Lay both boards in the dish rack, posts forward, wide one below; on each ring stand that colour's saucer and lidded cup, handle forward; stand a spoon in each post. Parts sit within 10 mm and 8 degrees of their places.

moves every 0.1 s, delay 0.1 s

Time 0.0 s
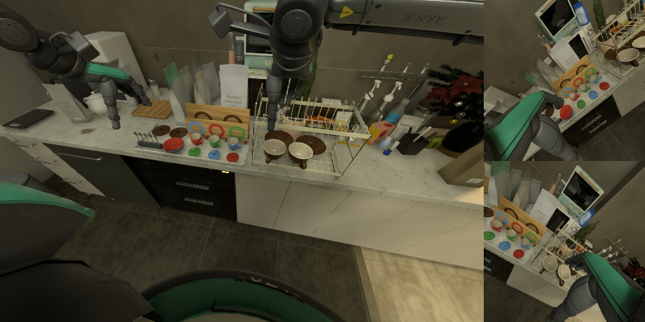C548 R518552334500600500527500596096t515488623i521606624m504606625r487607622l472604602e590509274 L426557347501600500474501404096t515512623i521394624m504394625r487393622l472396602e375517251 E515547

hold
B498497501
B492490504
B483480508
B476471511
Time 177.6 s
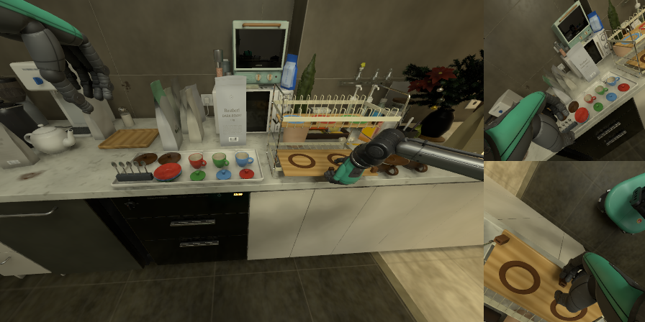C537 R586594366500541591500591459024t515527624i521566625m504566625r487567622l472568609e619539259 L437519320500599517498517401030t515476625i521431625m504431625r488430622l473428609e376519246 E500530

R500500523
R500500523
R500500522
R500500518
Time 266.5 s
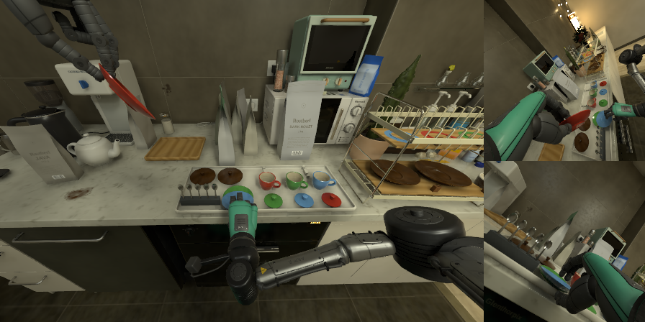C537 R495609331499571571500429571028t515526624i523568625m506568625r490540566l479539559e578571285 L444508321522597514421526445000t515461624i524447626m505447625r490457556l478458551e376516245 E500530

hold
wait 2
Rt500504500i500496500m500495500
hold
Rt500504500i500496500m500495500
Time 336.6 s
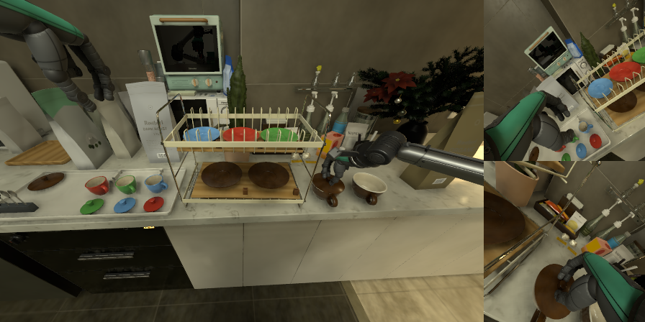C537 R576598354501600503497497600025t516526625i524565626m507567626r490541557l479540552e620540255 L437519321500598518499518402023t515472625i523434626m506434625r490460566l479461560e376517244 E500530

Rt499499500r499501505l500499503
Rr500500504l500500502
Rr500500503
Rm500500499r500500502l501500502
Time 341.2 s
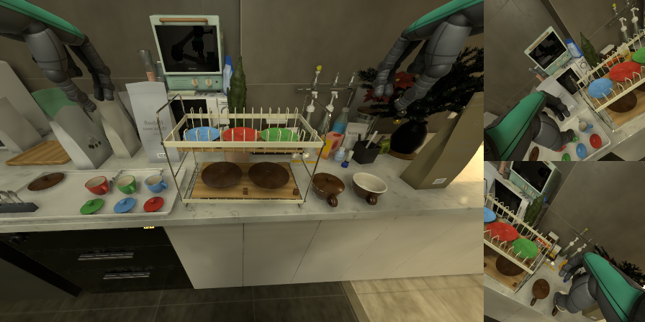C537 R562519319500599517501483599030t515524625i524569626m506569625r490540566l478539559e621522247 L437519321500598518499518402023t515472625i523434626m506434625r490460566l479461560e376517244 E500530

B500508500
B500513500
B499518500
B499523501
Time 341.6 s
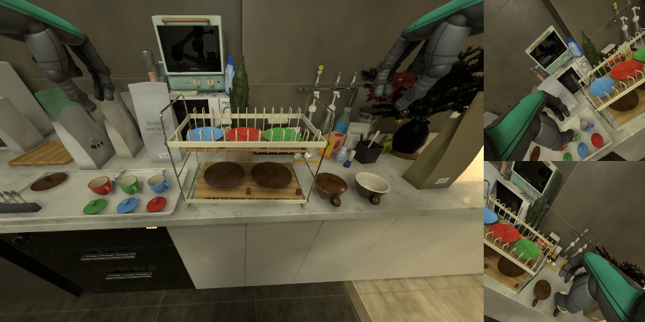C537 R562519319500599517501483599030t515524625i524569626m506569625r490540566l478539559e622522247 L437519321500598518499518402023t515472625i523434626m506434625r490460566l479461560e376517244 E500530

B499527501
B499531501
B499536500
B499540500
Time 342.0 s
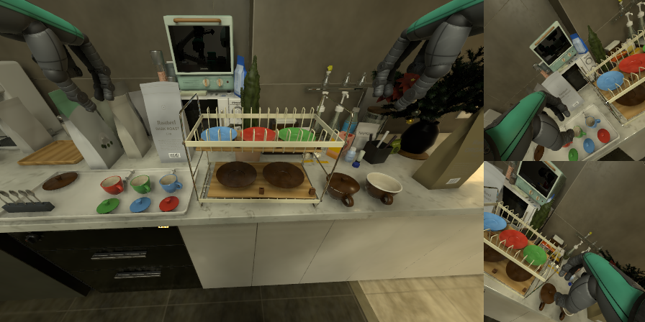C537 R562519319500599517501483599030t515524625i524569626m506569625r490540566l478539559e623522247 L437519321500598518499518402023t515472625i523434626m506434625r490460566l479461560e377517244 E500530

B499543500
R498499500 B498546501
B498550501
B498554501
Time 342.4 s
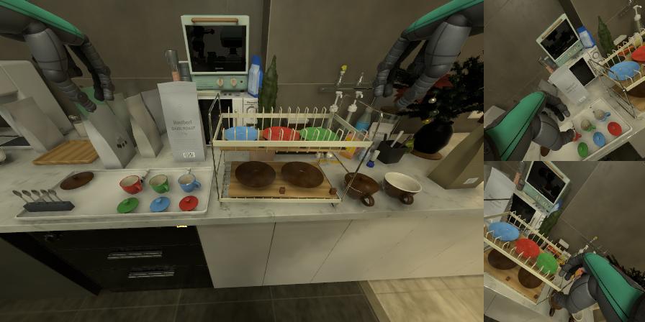C537 R562519319500599517501483599030t515524625i524569626m506569625r490540566l478539559e624522247 L437519321500598517499517402023t515472625i523434626m506434625r490460566l479461560e378517244 E500530

B499556501
B499559501
B498561501
B498563501
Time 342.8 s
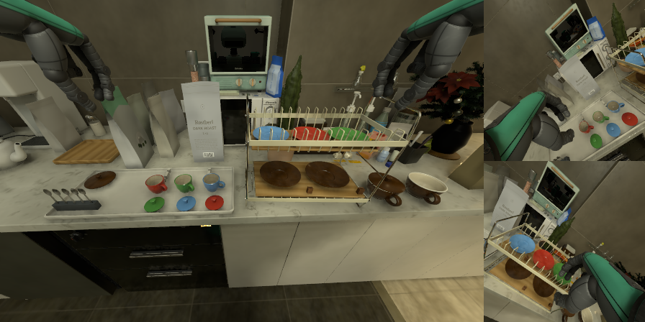C537 R562519319500599517501483599030t515524625i524569626m506569625r490540566l478539559e621522247 L437519321500598517499517402023t515472625i523434626m506434625r490460566l479461560e376517244 E500530

B498564501
B498566501
B498567501
B498567501
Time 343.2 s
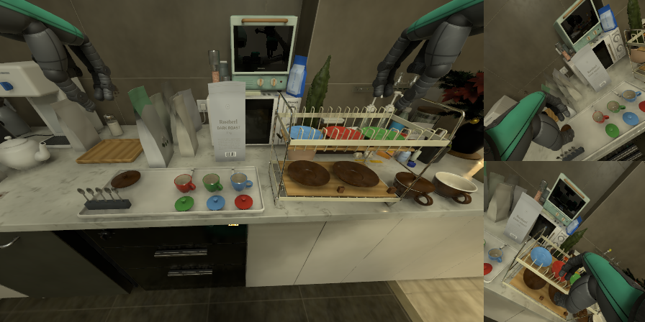C537 R562519319500599517501483599030t515524625i524569626m506569625r490540566l478539559e624522247 L437519321500598518499518402023t515472625i523434626m506434625r490460566l479461560e379517244 E500530

B498568501
B498568501
B498568502
B498567502
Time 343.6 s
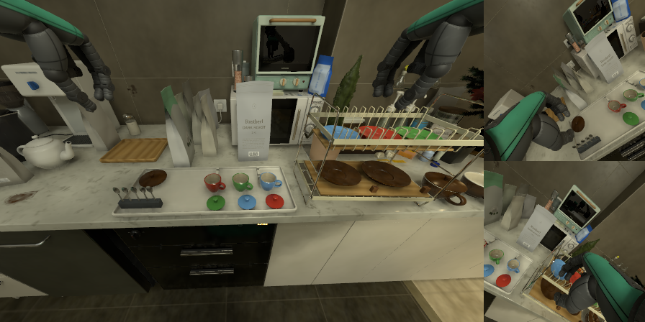C537 R562519319500599517501483599030t515524625i524569626m506569625r490540566l478539559e621522247 L437519321500598518499518402023t515472625i523434626m506434625r490460566l479461560e376517244 E500530

B498566501
B498564500
B498563501
B498561501
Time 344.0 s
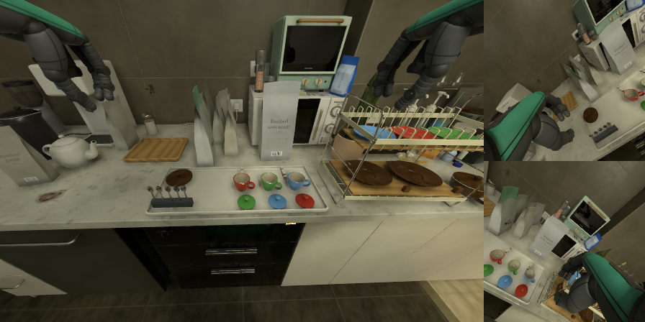C537 R562519319501599517501483599030t515524625i524569626m506569625r490540566l478539559e625522247 L437519321500598518499518402023t515472625i523434626m506434625r490460566l479461560e379517244 E500530

B498559501
B498556501
B498554501
B499551501
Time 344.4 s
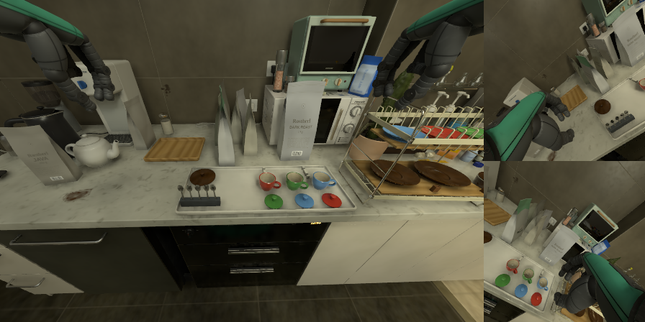C537 R562519319501599517501483599030t515524625i524569626m506569625r490540566l478539559e624522247 L437519321500598518499518402023t515472625i523434626m506434625r490460566l479461560e379517244 E500530

B499547501
B499543501
B499539500
B499536500
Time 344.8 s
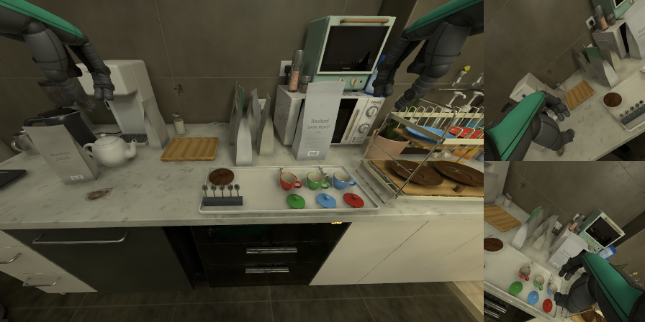C537 R562519319501599517501483599030t515524625i524569626m506569625r490540566l478539559e624522247 L437519321500598518499518402023t515472625i523434626m506434625r490460566l479461560e378517244 E500530

B499532501
B499528501
B499523500
B499518500
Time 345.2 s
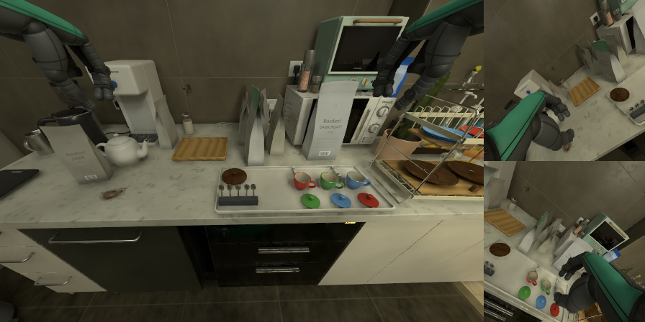C537 R562518319501599517501483599030t515524625i524569626m506569625r490540566l478539559e623522247 L437519321500598518499518402023t515472625i523434626m506434625r490460566l479461560e377517244 E500530

B499514500
B500509500
hold
hold
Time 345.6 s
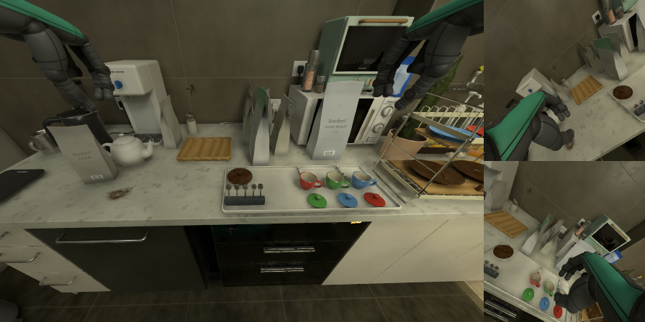C537 R562518319501599517501483599030t515524625i524569626m506569625r490540566l478539559e622522247 L437519321500598518499518402023t515472625i523434626m506434625r490460566l479461560e376517244 E500530

hold
hold
hold
hold
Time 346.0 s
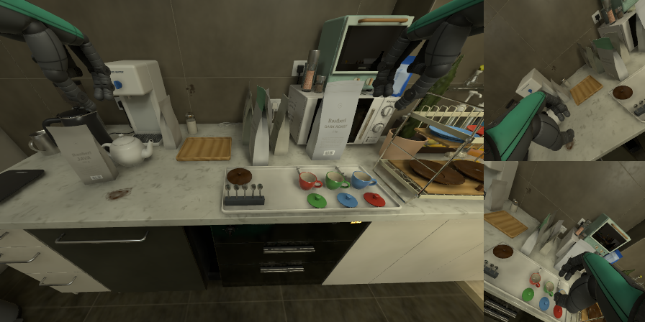C537 R562519319500599517501483599030t515524625i524569626m506569625r490540566l478539559e621522247 L437519321500598518499518402023t515472625i523434626m506434625r490460566l479461560e375517244 E500530

hold
hold
hold
R491510508499498500500
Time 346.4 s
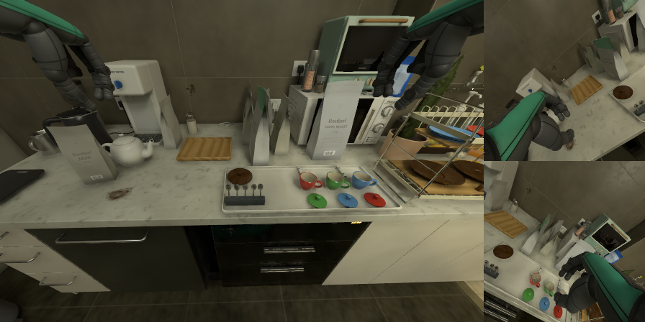C537 R562519319500599517501483599030t515524625i524569626m506569625r490540566l478539559e621522247 L437519321500598518499518402023t515472625i523434626m506434625r490460566l479461560e376517244 E500530

R480522517499497500500
R470532526498496499500
R466536530498495499500
R464538532497494500500
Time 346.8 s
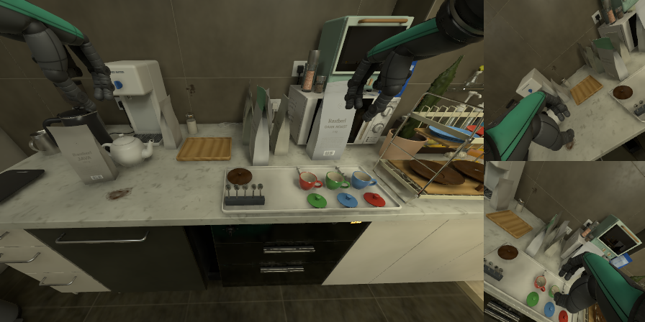C537 R554528327500599515497485599030t515524625i524569626m506569625r490540566l478539559e619522252 L437519321500598518499518402023t515472625i523434626m506434625r490460566l479461560e376517244 E500530

R465539531497494500500
R465538531498494500500e482501529
R464539531498494500500
R464538531498495500500
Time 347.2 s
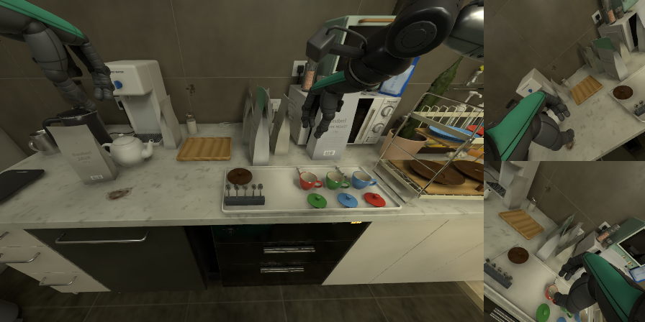C537 R540543339500599511488490599030t515524625i524569626m506569625r490540566l478539559e613522264 L437519321500598518499518402023t515472625i523434626m506434625r490460566l479461560e376517244 E500530

R464538531498495500500
R465538532498494500500
R465538532499494500500
R465539531499494500500e469509527
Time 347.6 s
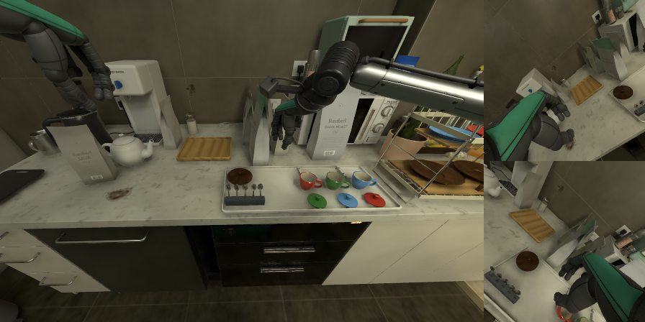C537 R525559351499600506480494598030t515524625i524569626m506569625r490540566l478539559e603525277 L437519321500598518499518402023t515472625i523434626m506434625r490460566l479461560e376517244 E500530

R464538531498495500500
R465538532498495500500
R464538532498494500500
R465538531499494500500
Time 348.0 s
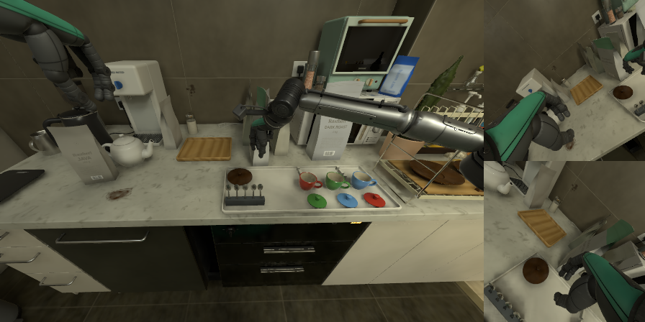C537 R509577365500600502472498596030t515524625i524569626m506569625r490540566l478539559e586532290 L437519321500598518499518402023t515472625i523434626m506434625r490460566l479461560e376517244 E500530

R466536530499495500500
R472530525499496500500
R479521518499497500500
R489510510
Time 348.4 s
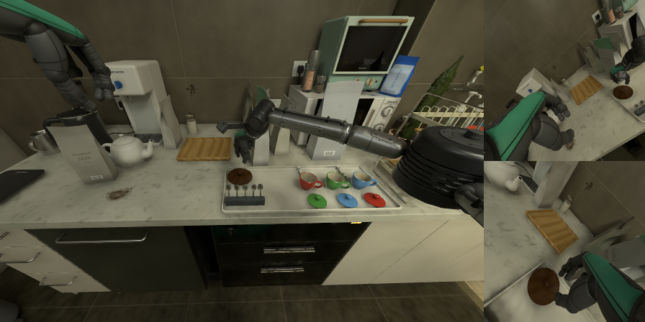C537 R499589374500600499466500594030t515524625i524569626m506569625r490540566l478539559e573537295 L437519321500598518499518402023t515472625i523434626m506434625r490460566l479461560e376517244 E500530

R497503504
hold
hold
hold
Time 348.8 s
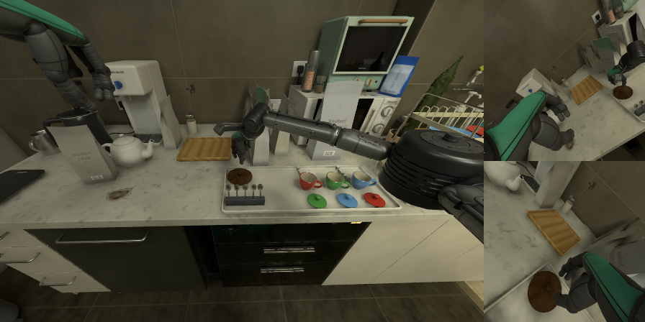C537 R497590376500600500465500594030t515524625i524569626m506569625r490540566l478539559e569539296 L437519321500598518499518402023t515472625i523434626m506434625r490460566l479461560e376517244 E500530

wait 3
R500499500
hold
R500499500
hold
hold
R500514503e497503501
R500529506e494510501
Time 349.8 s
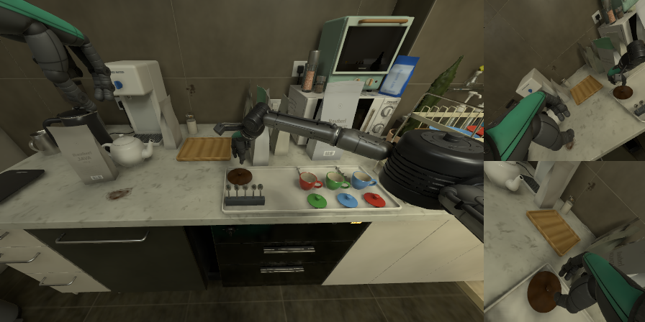C537 R497590376500600500466500594030t515524625i524569626m506569625r490540566l478539559e569539296 L437519321500598518499518402023t515472625i523434626m506434625r490460566l479461560e376517244 E500530

R500540506500499500500e493517501
R499539506e492518500
R500534503
R500525501
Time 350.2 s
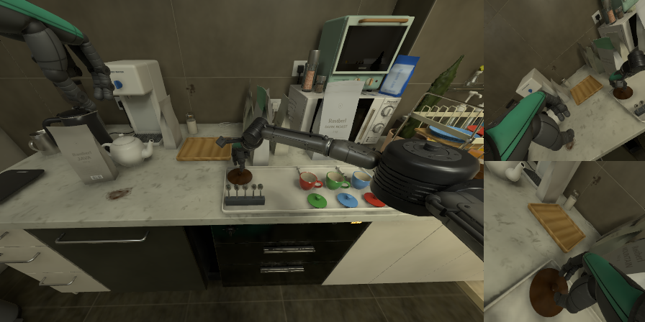C537 R497603378500600500465500594030t515524625i524569626m506569625r490540566l478539559e566544296 L437519321500598518499518402023t515472625i523434626m506434625r490460566l479461560e376517244 E500530

R500514500
hold
hold
hold
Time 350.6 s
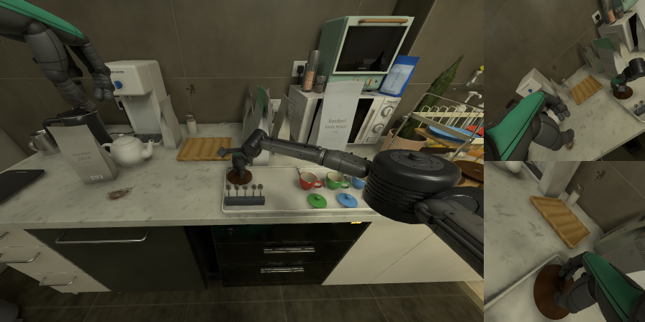C537 R497611379500600500465500594030t515524625i524569626m506569625r490540566l478539559e565547296 L437519321500598518499518402023t515472625i523434626m506434625r490460566l479461560e376517244 E500530

Rt500506499i500493499m500495500
hold
Rt500506500i500494500m500495500
Ri500496500m500495500
Rt500503500i500495500m500495500
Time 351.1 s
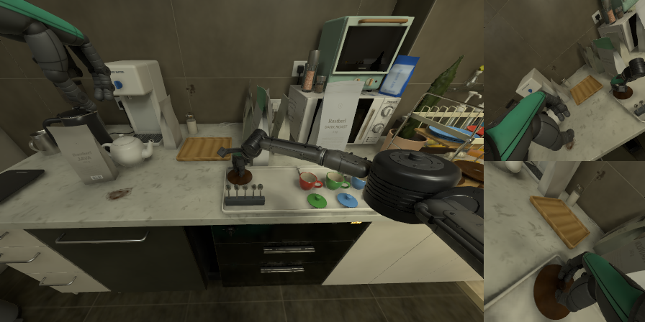C537 R497610379500600500465500594019t515530624i524562625m506565625r490540566l478539559e565547296 L437519321500598518499518402023t515472625i523434626m506434625r490460566l479461560e376517244 E500530

Rt500505500i500495500m500495500
Rt500505500i500495500m500495500
Rt500499500m500500499
Rt501507497i499497498m500497498r500500499
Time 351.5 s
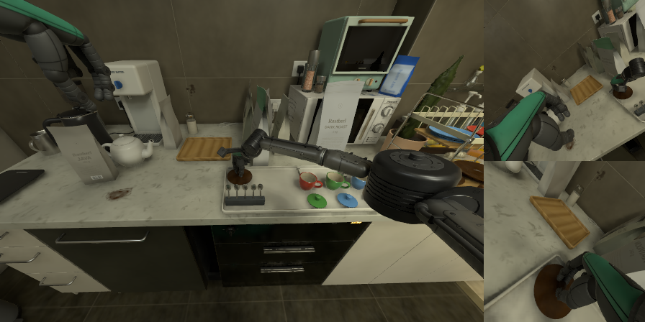C537 R497610379500600500465500594012t515532625i524558626m506560626r490540566l478539559e565547296 L437519321500598518499518402023t515472625i523434626m506434625r490460566l479461560e376517244 E500530

Rt502515495i498495497m500494497r500500497l501500497
hold
Rt501513496r500500497
Rm499494498r500500497l501500497
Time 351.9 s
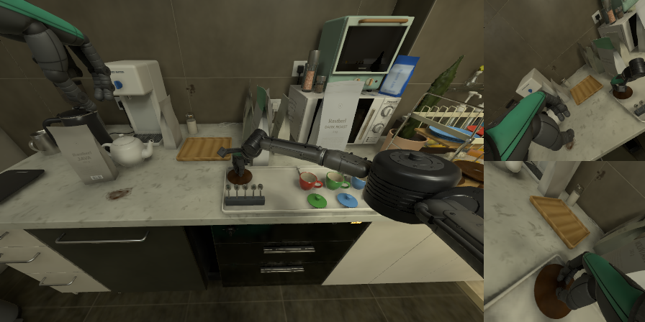C537 R497611379500600500465500594010t515533624i524557625m507559625r490540564l479539557e565547296 L437519321500598518499518402023t515472625i523434626m506434625r490460566l479461560e376517244 E500530

Rr500500497
Ri499494498r500500497
Rr500500497l500500498
hold
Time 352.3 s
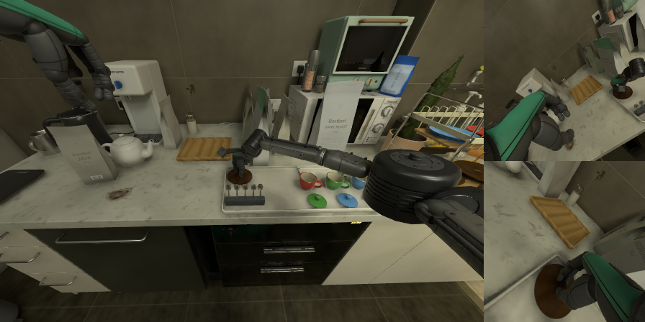C537 R497610379500600500465500594010t515533624i524557625m506559625r490540560l479539554e565547296 L437519321500598518499518402023t515472625i523434626m506434625r490460566l479461560e376517244 E500530

hold
R500485499r500501498l500501499
R500470498
R502456497501501500500m500493497l500501499
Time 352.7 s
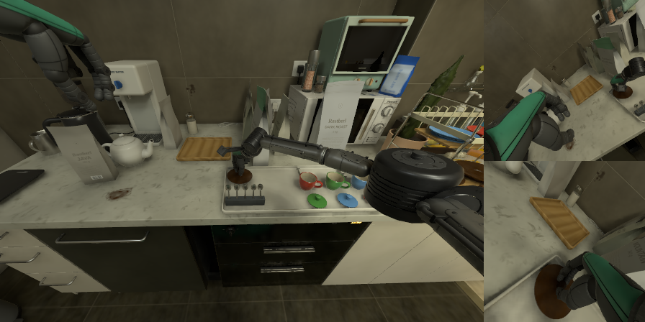C537 R497605378500600500465500594010t515534624i524557625m506560625r491540557l479540552e566545296 L437519321500598517499517402023t515472625i523434626m506434625r490460566l479461560e376517244 E500530

R505453494t500512496r499501499l500501499e512477499
R514454487501503500500t500514496i498493498e523475496
R522457479501504500500t501516495i498492498m500491496r500502499l500501499
R529461473501505500500t501517494i498492497
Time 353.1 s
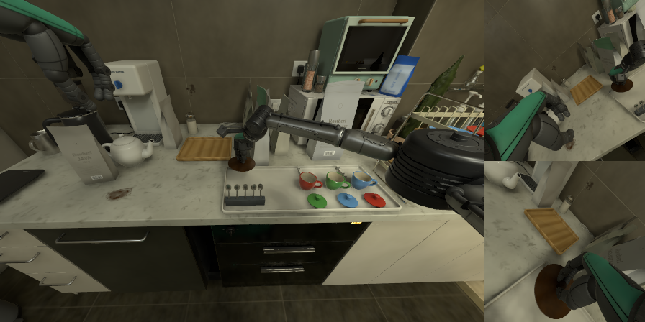C537 R502587374500600502468498595009t515534624i523557625m506560625r490542556l478541551e575536294 L437519321500598517499517402023t515472625i523434626m506434625r490460566l479461560e376517244 E500530

R531460472502505500500r500502499
R531461471502505500500
R531462470502505500500
R531462470501505500500e533484478
